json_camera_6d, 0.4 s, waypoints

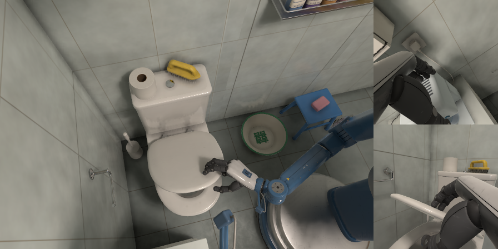R 115 247 1165, -74 30 60, -47 -87 -16, 73, tips 21 19 177, 34 111 178, 9 115 178, -14 57 94, -31 56 85. L -40 322 512, 0 40 92, 97 -21 9, 136, tips 22 15 175, 30 -149 177, 6 -149 178, -18 -150 173, -40 -147 146. Camera 1849, 0 -40 -92
{"right": {"position": [0.115, 0.247, 1.165], "rotation": [-0.477, 0.400, -0.783, -0.472, -0.868, -0.155], "gripper": 0.073, "thumb": [0.021, 0.019, 0.177], "index": [0.034, 0.111, 0.178], "middle": [0.009, 0.115, 0.178], "ring": [-0.014, 0.057, 0.094], "little": [-0.031, 0.056, 0.085]}, "left": {"position": [-0.040, 0.322, 0.512], "rotation": [-0.229, -0.893, 0.387, 0.973, -0.212, 0.087], "gripper": 0.136, "thumb": [0.022, 0.015, 0.175], "index": [0.030, -0.149, 0.177], "middle": [0.006, -0.149, 0.178], "ring": [-0.018, -0.150, 0.173], "little": [-0.040, -0.147, 0.146]}}

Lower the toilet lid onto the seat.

{"right": {"position": [0.122, 0.327, 1.235], "rotation": [-0.472, 0.412, -0.779, -0.482, -0.861, -0.164], "gripper": 0.073, "thumb": [0.021, 0.019, 0.177], "index": [0.034, 0.114, 0.178], "middle": [0.009, 0.114, 0.178], "ring": [-0.014, 0.058, 0.094], "little": [-0.030, 0.056, 0.085]}, "left": {"position": [-0.040, 0.322, 0.512], "rotation": [-0.229, -0.893, 0.387, 0.973, -0.211, 0.088], "gripper": 0.136, "thumb": [0.022, 0.015, 0.175], "index": [0.030, -0.149, 0.177], "middle": [0.006, -0.149, 0.178], "ring": [-0.018, -0.150, 0.173], "little": [-0.040, -0.147, 0.146]}}
